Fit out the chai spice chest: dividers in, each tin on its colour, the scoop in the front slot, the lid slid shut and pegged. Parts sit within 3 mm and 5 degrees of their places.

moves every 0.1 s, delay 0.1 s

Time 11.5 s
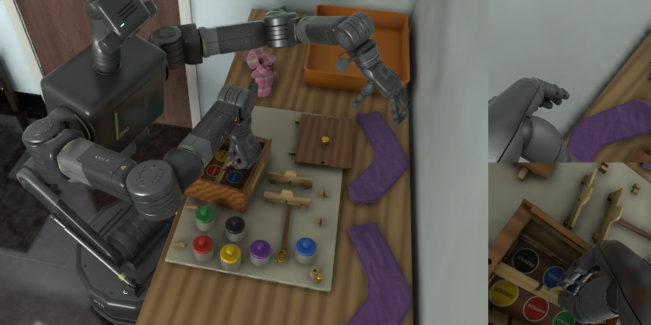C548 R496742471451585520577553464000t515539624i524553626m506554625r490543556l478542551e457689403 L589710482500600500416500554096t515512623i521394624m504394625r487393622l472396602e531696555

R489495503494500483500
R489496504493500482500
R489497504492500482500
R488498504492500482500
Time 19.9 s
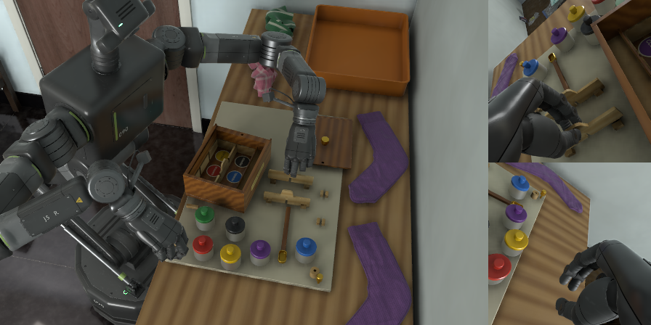C548 R462725391500600499591500459016t515531624i523562625m506562626r490541566l479539559e369692369 L535745466500600500521500598000t515460624i524445625m506445625r490460563l479461557e527718562

L497449500504500499500l501499498
L488447503506499499500r500500497l500500498
L477453506506499499500
L462469509506499499500t502481492r500499497l500500498
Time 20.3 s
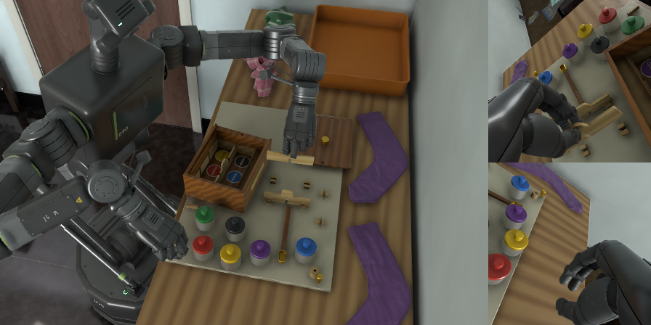C548 R462725391500600500591500459016t515531624i523562625m506562626r490541566l479539559e368692369 L531723467501600507520493598000t515460624i524445625m505445626r490460559l479461554e530706557

L452488512506499499500
L447502514507499499500e500492502
L446508514508499499500r500499499l500499499e501492499
L446511514509499499500
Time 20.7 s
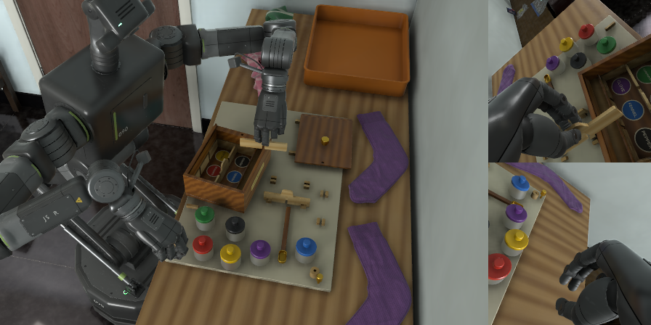C548 R462725391500600499591500459016t515531624i523562625m506562626r490541566l479539559e369692369 L510722473503599517519483597000t515460624i524445625m505446626r490459557l479460552e530702557

L448511512509499499500
L457508510508499499500m500511494r499499499l500499499
L469506508506499499500
L484503505
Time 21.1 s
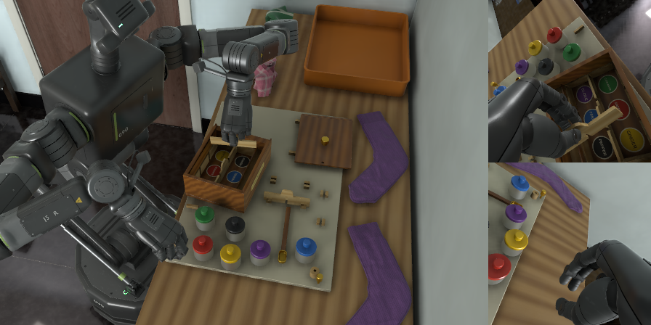C548 R462725391500600500591500459016t515531624i523562625m506562626r490541566l479539559e369692369 L493726478505596528517472595000t515460624i524445625m506446625r490458556l478459551e531699551

hold
L499499501
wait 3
L500499501
L501499502
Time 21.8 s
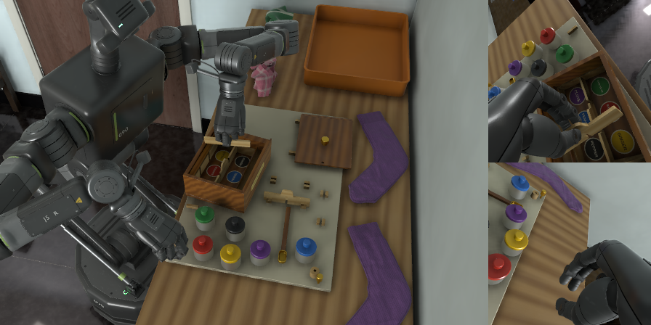C548 R462725391500600500591500459016t515531624i523562625m506562626r490541566l479539559e369692369 L492726478505596528517471594000t515460624i524445625m506446625r490458556l478459551e531699550

hold
hold
hold
L498508497506503498500
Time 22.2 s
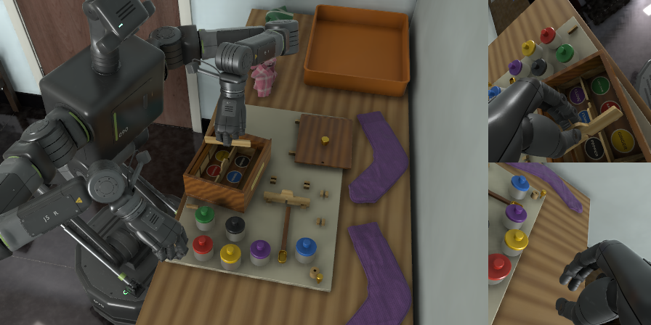C548 R462725391500600500591500459016t515531624i523562625m506562626r490541566l479539559e369692369 L492726478505596528517471594000t515460624i524445625m506446625r490458556l478459551e531699551

L496516494512505497500
L496523492516504497500
L497525492515502497500
R499499501 L497522494512504497500
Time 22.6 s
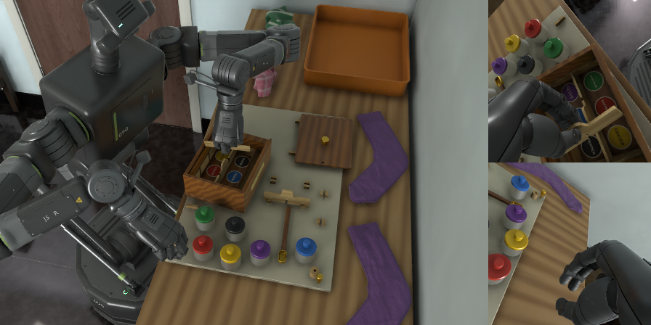C548 R462725391500600500591500459016t515531624i523562625m506562626r490541566l479539559e369692369 L491733476510589544520455587000t515460624i524445625m506446625r490458556l478459551e532700538

L496517497509508498500
L495510500504513499500
L495505502501516499500
L496502503500512500500
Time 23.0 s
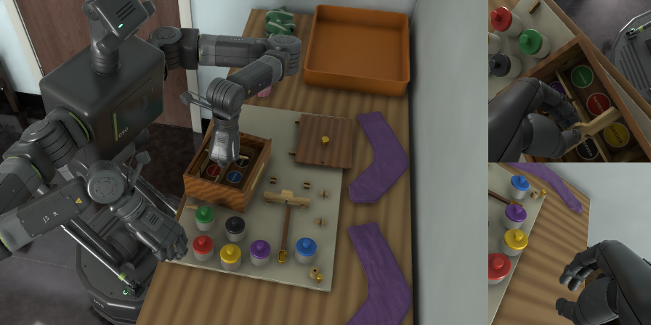C548 R462725391500600500591500459016t515531624i523562625m506562626r490541566l479539559e368692369 L490740475517584552527446579000t515460624i524445625m506446625r490458556l478459551e531702532

L498500502500505500500
hold
hold
L500500501
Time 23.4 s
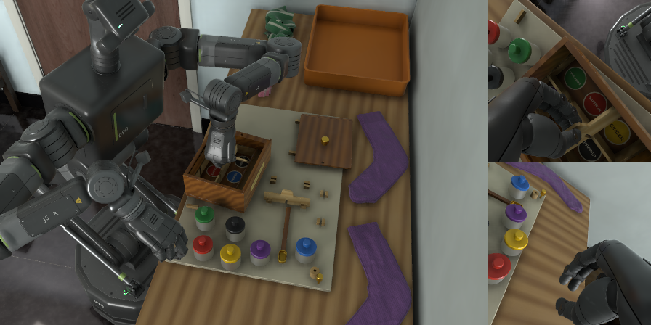C548 R462725391500600500591500459016t515531624i523562625m506562626r490541566l479539559e368692369 L489740475523584550535445576000t515460624i524445625m506446625r490458556l478459551e531702531

L500501501499500500500t501482493i498510496r500499499
L500502501
hold
L499501500
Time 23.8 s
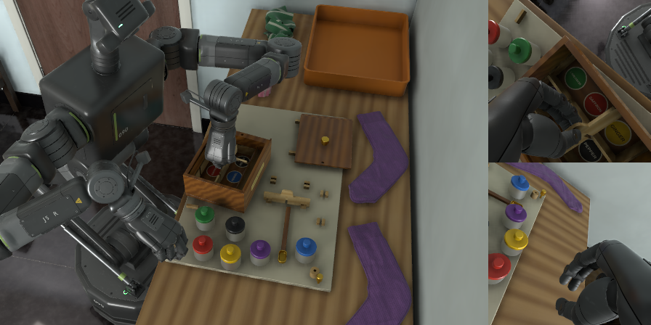C548 R462725391500600500591500459016t515531624i523562625m506562626r490541566l479539559e368692369 L489741475523584549535446576000t515460624i524445625m506446625r490457556l478459551e531703532

L499501500
L499501500499500501500
L500500501497500502500
L501498504491500503500
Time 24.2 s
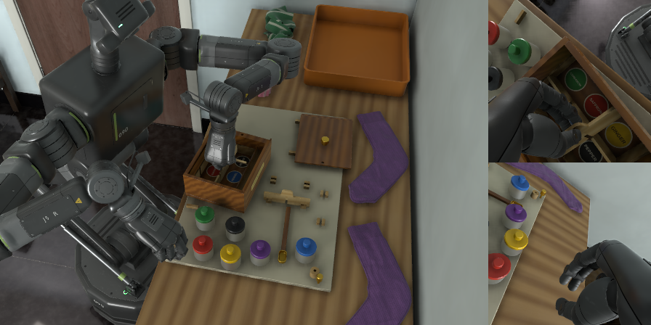C548 R462725391500600500591500459016t515531624i523562625m506562626r490541566l479539559e368692369 L489742474522585548536447577000t515460624i524445625m506446625r490457556l478459551e531703531

L502496508486500505500e501506534
L504496511483500507500e499509545
L504497511482500508500
L504498511482500508500
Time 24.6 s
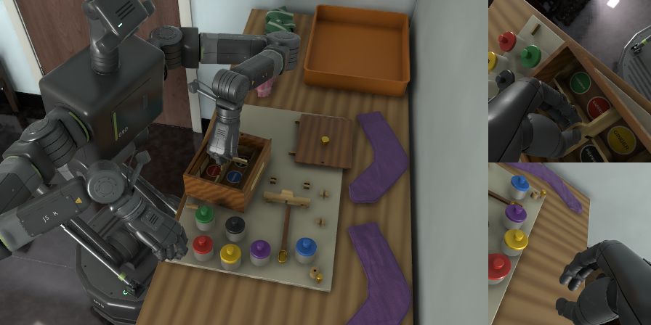C548 R462725391500600500591500459016t515531624i523562625m506562626r490541566l479539559e368692369 L490741477515594531539466585000t515460624i524445625m506446625r490457556l478459551e532706544

L504498511482500507500
L504500512481499507500
L503501512483499506500
L502500508489500504500
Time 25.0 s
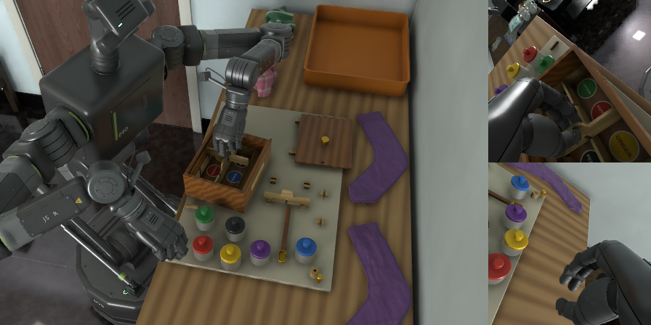C548 R462725391500600500591500459016t515531624i523562625m506562626r490541566l479539559e368692369 L491741480505600505541493591000t515460624i524445625m506446625r490457556l478459551e528712565

hold
hold
hold
hold
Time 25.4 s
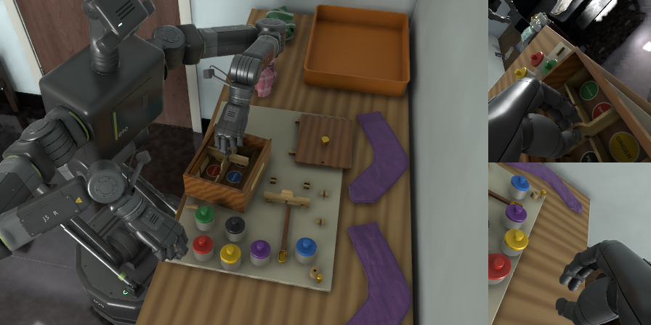C548 R462725391500600500591500459016t515531624i523562625m506562626r490541566l479539559e368692369 L492741481502600499541500591000t515460624i524445625m506446625r490457556l478459551e524714574

L500506502499500501500
L500512503498500501500
L500516503498500501500m499512493
L500514502
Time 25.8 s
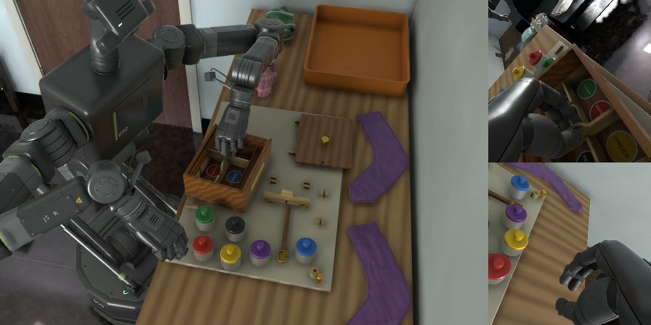C548 R462725391500600500591500459016t515531624i523562625m506562626r490541566l479539559e368692369 L492744481501600497541502591000t515460624i524445625m506446625r490457556l478459551e523715575

L499509501
hold
hold
R508501508500494500500t500497500i500503500m500503500 L500499502t501486495i498507497m500509495
